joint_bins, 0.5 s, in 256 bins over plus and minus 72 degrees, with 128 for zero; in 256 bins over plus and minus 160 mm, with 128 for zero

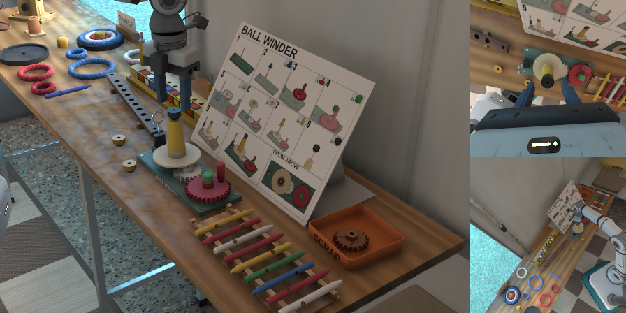R joints -5 15 92 0 72 139, 568 44 173, 1 1 -100, 72 -70 0, 54. Torso joints 322. Base. Camera 536 -1147 745, 11 85 -51, 99 -13 0

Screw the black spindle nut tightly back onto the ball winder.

128 113 141 128 111 98 166 128 128 128 128
